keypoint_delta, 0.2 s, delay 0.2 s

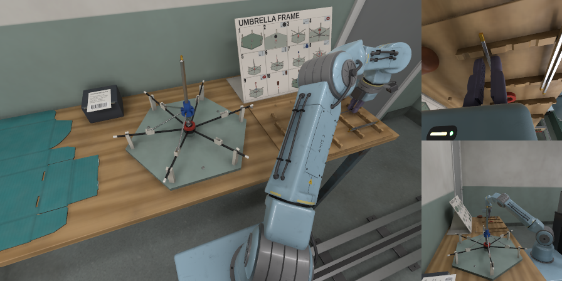R 535 489 591, 0 100 0, 33 0 -95, 10. Base. Camera 1267, 0 75 66, 100 0 0

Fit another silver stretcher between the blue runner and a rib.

R500500500502500492497500509 B500500500
